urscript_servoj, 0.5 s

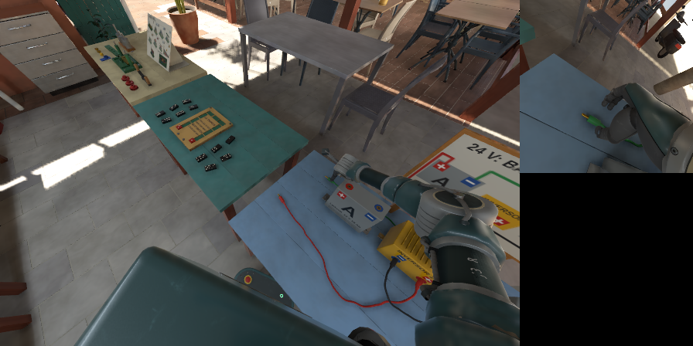R joints 69 22 -111 56 -134 43 -87, 678 -146 806, -2 9 -100, 91 -42 -6, 42, tips 15 18 125, 24 75 126, 6 76 126, -10 40 66, -21 39 60. Torso joints 814. Base. Head 22 57. Camera 121 23 1522, 51 21 -84, 38 -93 0
servoj([1.2027, 0.3859, -1.9432, 0.9725, -2.3387, 0.7581, -1.5177])
rq_move(143)
set_thumb([0.015, 0.018, 0.125])
set_index([0.024, 0.075, 0.126])
set_middle([0.006, 0.076, 0.126])
set_ring([-0.010, 0.040, 0.066])
set_little([-0.021, 0.039, 0.060])
set_torso([0.814])
set_base([0.000, 0.000, 0.0000])
set_head([0.3851, 0.9869])

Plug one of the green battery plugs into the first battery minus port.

servoj([1.1950, 0.4138, -1.9683, 1.0727, -2.5666, 0.8149, -1.2916])
set_middle([0.006, 0.076, 0.125])
set_little([-0.021, 0.039, 0.059])
set_base([0.000, 0.000, 0.0006])
